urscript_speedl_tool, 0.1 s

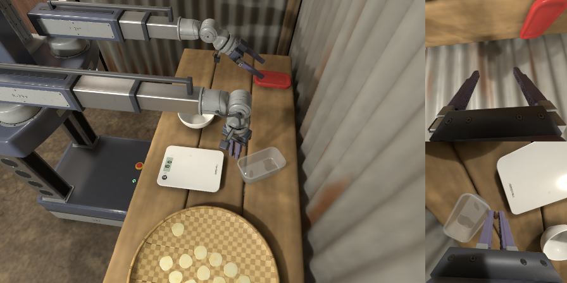R 65 728 482, 0 100 0, -82 0 57, 11. L 176 627 807, 81 57 -11, 14 0 99, 80. Camera 822, -1 81 59, 100 1 0

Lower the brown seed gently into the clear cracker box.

speedl(in_tool([-0.110, -0.211, 0.001, 0.00, 0.00, 0.00]), a=5) # right
rq_move(226) # right
speedl(in_tool([0.000, 0.000, 0.000, 0.00, 0.00, 0.00]), a=5) # left
rq_move(0) # left
